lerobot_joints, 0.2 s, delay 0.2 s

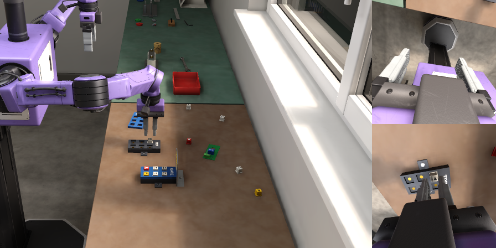R joints 106 28 68 98 -52 -88 1, 492 -76 63, 0 0 -100, 100 0 0, 20. L joints 139 48 90 127 97 122 -139, 269 118 321, 0 0 -100, 0 -100 0, 94. Torso joints 731. Base. Camera 500 -1512 931, 7 86 -50, 100 -6 5
{"right_j1.pos": 105.7, "right_j2.pos": 28.1, "right_j3.pos": 67.9, "right_j4.pos": 98.0, "right_j5.pos": -52.1, "right_j6.pos": -88.1, "right_j7.pos": 1.4, "right_grip.pos": 21, "left_j1.pos": 139.1, "left_j2.pos": 48.0, "left_j3.pos": 90.4, "left_j4.pos": 127.5, "left_j5.pos": 97.1, "left_j6.pos": 121.6, "left_j7.pos": -138.5, "left_grip.pos": 100, "t1.pos": 730.6, "forward.pos": 0.0, "left.pos": 0.0, "turn_left.pos": 0.0}

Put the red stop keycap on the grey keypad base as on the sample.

{"right_j1.pos": 114.0, "right_j2.pos": 28.5, "right_j3.pos": 70.6, "right_j4.pos": 97.0, "right_j5.pos": -40.4, "right_j6.pos": -96.8, "right_j7.pos": 2.7, "right_grip.pos": 21, "left_j1.pos": 139.3, "left_j2.pos": 47.9, "left_j3.pos": 90.4, "left_j4.pos": 127.1, "left_j5.pos": 97.1, "left_j6.pos": 121.9, "left_j7.pos": -138.9, "left_grip.pos": 100, "t1.pos": 728.6, "forward.pos": 0.0, "left.pos": 0.0, "turn_left.pos": 0.0}
